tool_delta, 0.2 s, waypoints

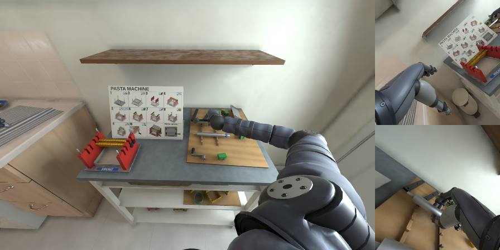R 140 488 638, 4 91 42, 7 -42 90, 18, tips 15 31 124, 23 64 125, 6 63 125, -10 40 60, -21 39 55. L -622 283 275, 11 93 36, -27 37 -89, 96, tips 15 12 123, 21 -106 124, 4 -106 125, -13 -107 122, -28 -104 102. Base. Head -33 39. Camera 537, 0 63 78, 100 0 0

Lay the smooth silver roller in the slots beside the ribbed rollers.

R508500465498500499486t502516495i499491497m500493498r500501497l500500499 L500501499 B500500500 E501500
